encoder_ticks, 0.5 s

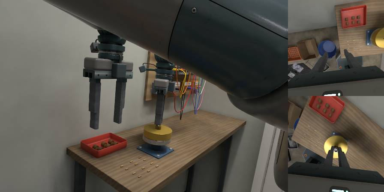R joints 106 28 -102 114 -79 81 -120, 523 -83 123, 0 0 -100, 40 -92 0, 18. L joints 117 43 -107 119 108 -82 71, 510 198 178, 0 0 -100, -2 -100 0, 69. Torso joints 572. Base. Camera 125 545 349, 60 -78 -18, -78 -62 9
3257,2366,891,3346,1152,2965,684,18,3382,2532,830,3401,3279,1109,2854,69,572,0,0,2048

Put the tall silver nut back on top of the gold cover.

3305,2353,827,3345,1179,2912,1514,0,3382,2532,830,3400,3279,1109,2853,69,572,0,0,2048
